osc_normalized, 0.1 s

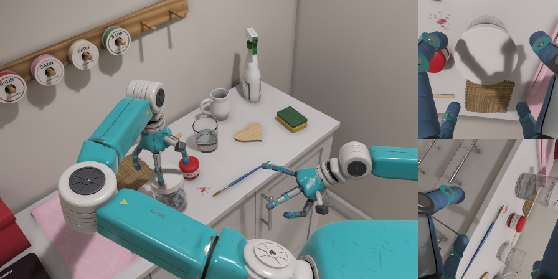R 396 223 90, -5 79 -62, 68 48 55, 120, tips 0 -41 122, 93 0 111, 0 93 111, -43 0 123. L 441 523 177, 0 -1 -100, -99 -15 0, 108, tips 0 61 123, 60 0 124, 0 -60 124, -60 0 124. Camera -257 293 895, 73 11 -67, 7 -99 -8

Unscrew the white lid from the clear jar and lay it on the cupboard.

[0.000, 0.002, -0.009, 0.000, 0.000, 0.000, -0.90, 0.000, 0.000, 0.000, 0.000, 0.000, 0.000, 0.000, 0.000, 0.000, 0.000, 0.000, 0.000, -0.003, 0.005, -0.004, -0.001, 0.003, -0.011, -0.74, 0.000, 0.000, 0.000, 0.000, 0.000, 0.000, 0.000, 0.000, 0.000, 0.000, 0.000, 0.000]
